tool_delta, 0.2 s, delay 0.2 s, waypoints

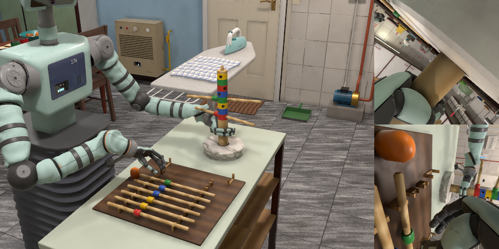R -116 760 1255, 66 67 -35, 47 0 88, 22, tips 13 22 104, 17 56 105, 3 57 105. L 167 739 1500, 91 0 -41, 41 -1 91, 0, tips 13 -41 100, 17 -49 102, 3 -38 101. Base. Camera 1657, -1 42 91, 100 2 0

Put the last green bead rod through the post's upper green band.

R500500499499500500501t500500500i501500500m500500500 L502489499532500499500t504477486i500511496m501503499 B500501500
